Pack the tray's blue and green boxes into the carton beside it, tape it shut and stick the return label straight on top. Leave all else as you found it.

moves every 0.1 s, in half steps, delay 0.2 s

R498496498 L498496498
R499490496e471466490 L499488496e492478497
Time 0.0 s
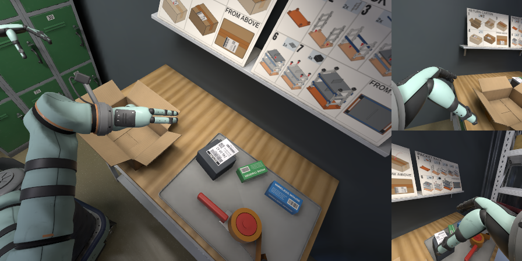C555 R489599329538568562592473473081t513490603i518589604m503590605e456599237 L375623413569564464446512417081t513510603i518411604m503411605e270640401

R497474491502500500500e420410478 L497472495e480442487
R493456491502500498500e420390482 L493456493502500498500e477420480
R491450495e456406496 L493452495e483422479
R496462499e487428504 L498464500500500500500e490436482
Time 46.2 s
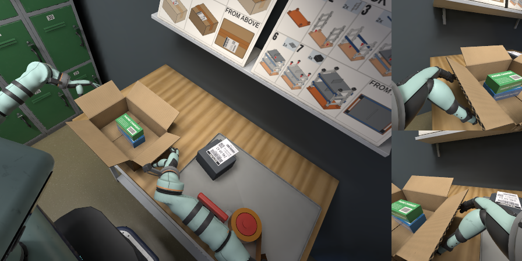C555 R490672338445569547565500576081t513490603i518589604m504589606e550651246 L413672403555569453435500424081t513510603i518414605m503410605e341653341

hold
hold
hold
hold
hold
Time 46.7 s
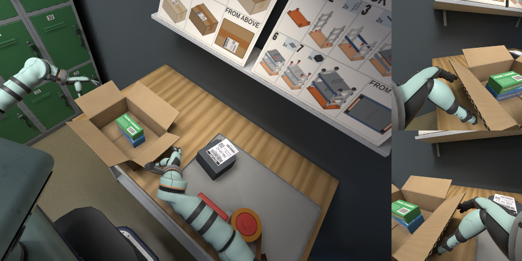C555 R491670337446571545564500576081t513490603i518589604m504589606e552647246 L412670404554571454435500424081t512510603i518414605m503410605e341651342

R501496496 L503494496
hold
L501496496
hold
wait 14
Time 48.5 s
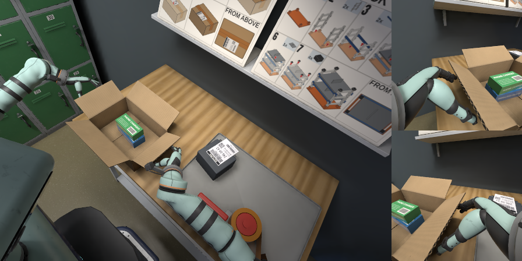C555 R491670337446571545564500576081t513490603i518589604m504589606e552647246 L413670404554571454435500424081t512510603i518413605m503410605e341651342

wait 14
R492490497500502500500 L503488492500502500500
R482480497502504498500 L506478487
R474464508 L513464482500502500500
R471454520500500500500 L524454475
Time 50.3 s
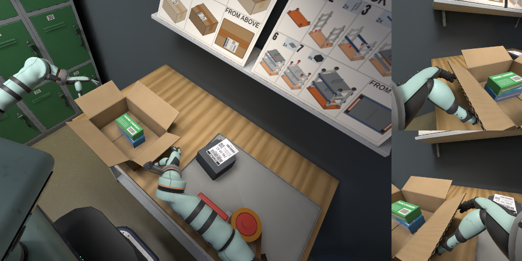C555 R490669337447571547566500576081t513490603i518589604m504589606e551647248 L413668403554571454435500424081t512510603i518412605m503410605e341650342

R464454527 L535452467
R459458532e475472559 L542458460
R454470538 L547468454i501498499
R449482541 L550480451
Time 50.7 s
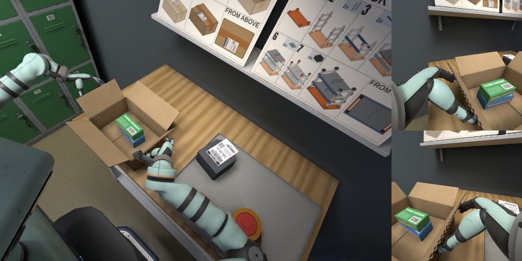C555 R482660344447571546566500575081t513490603i517589604m503589606e547642259 L420660397553571454435500424081t512510603i517412605m503410605e339645342

R447496541 L550496451i502497499
R450510539 L549510453
R454524536i502499501 L547524456
R461536531e459518528 L540536463i502498499
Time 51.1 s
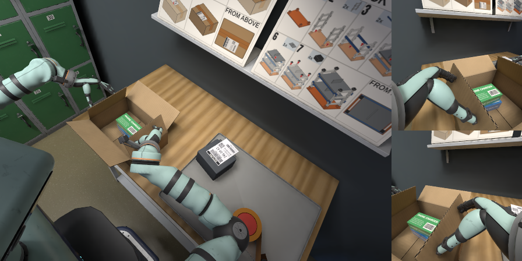C555 R472659352447571546566500575081t513490603i517590604m503589606e540642269 L430659388553571454435500424081t512510603i517412604m503410605e338644342

R470544524m501500500e469520518 L531542470i501500500e513536496
R479542517i500501500e474524510 L522542477i499500500
R486534510i499502499e483522506 L514536486i499499500
R493524505m500499500e490514502 L509526491m500502501
